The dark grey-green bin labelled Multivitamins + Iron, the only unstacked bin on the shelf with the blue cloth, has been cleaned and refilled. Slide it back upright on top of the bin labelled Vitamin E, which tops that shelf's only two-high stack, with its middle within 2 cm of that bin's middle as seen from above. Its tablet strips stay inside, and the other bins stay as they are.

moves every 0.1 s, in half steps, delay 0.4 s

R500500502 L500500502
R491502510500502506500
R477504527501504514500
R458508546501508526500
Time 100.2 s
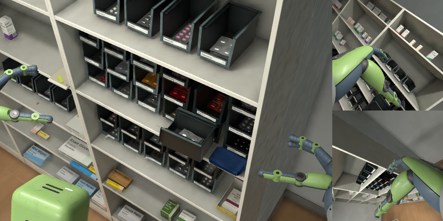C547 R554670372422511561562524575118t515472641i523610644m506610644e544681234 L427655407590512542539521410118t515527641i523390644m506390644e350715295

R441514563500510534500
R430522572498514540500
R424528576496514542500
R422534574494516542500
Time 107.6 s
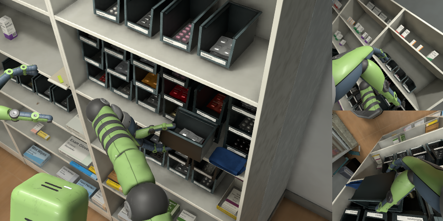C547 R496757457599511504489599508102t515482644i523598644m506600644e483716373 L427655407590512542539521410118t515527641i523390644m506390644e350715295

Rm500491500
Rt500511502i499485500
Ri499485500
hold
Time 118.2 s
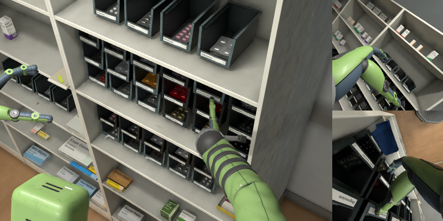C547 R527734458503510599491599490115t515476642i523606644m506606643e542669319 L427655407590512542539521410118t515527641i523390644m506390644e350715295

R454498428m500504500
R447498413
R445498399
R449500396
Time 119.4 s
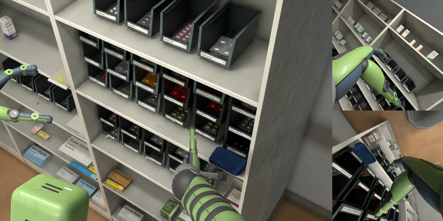C547 R511734429503510599491599490118t515472641i523610644m506610644e537662296 L427655407590512542539521410118t515527641i523390644m506390644e350715295

hold
R500500502
hold
hold
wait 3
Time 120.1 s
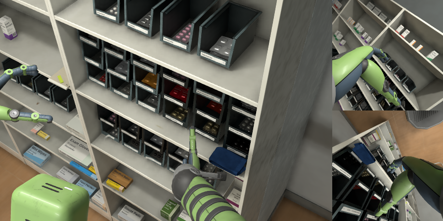C547 R511734429503510599491599490118t515472641i523610644m506610644e537662296 L427655407590512542539521410118t515527641i523390644m506390644e350715295

hold
hold
hold
hold
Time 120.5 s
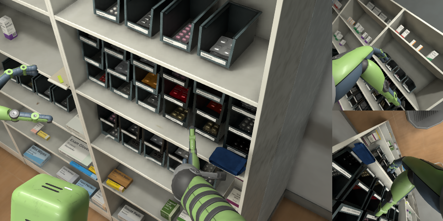C547 R511734429503510599491599490118t515472641i523610644m506610644e537662296 L427655407590512542539521410118t515527641i523390644m506390644e350715295

hold
hold
hold
hold
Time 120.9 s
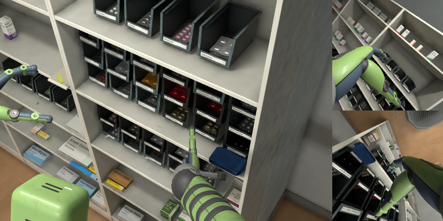C547 R511734429503510599491599490118t515472641i523610644m506610644e537662296 L427655407590512542539521410118t515527641i523390644m506390644e350715295

done
